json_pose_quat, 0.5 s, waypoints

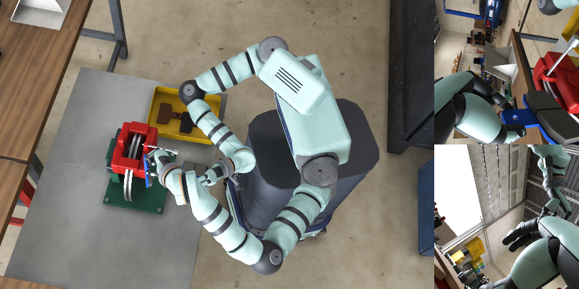R 475 134 212, 89 17 -42, 36 28 89, 58, tips 13 4 105, 18 75 105, 4 75 105. L 596 111 404, 55 -21 -81, 10 98 -19, 11, tips 13 -23 105, 12 -56 105, 5 -38 53. Base. Camera 622 639 1628, -17 -41 -90, -97 24 7
{"right": {"position": [0.475, 0.134, 0.212], "rotation": [0.385, 0.466, 0.702, 0.377], "gripper": 0.058, "thumb": [0.013, 0.004, 0.105], "index": [0.018, 0.075, 0.105], "middle": [0.004, 0.075, 0.105]}, "left": {"position": [0.596, 0.111, 0.404], "rotation": [0.289, 0.019, 0.951, -0.106], "gripper": 0.011, "thumb": [0.013, -0.023, 0.105], "index": [0.012, -0.056, 0.105], "middle": [0.005, -0.038, 0.053]}, "base": [0.000, 0.000, 0.000]}

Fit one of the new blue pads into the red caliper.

{"right": {"position": [0.458, 0.080, 0.167], "rotation": [0.271, 0.450, 0.838, 0.146]}, "left": {"position": [0.632, 0.005, 0.395], "rotation": [0.228, 0.138, 0.944, -0.195], "gripper": 0.000, "thumb": [0.014, -0.043, 0.098], "index": [0.016, -0.037, 0.098]}}
